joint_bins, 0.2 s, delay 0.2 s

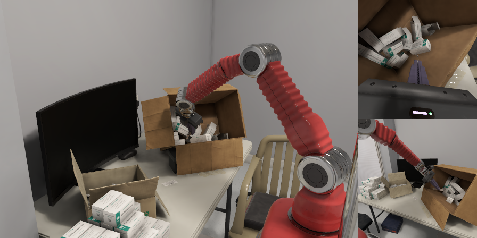R joints 22 35 91 -50 43 -55, 620 -392 906, 12 -61 -78, -90 25 -34, 2. Camera 47 1011 1490, 39 -86 -32, -91 -42 0

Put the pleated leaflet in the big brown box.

129 132 125 128 127 128 79
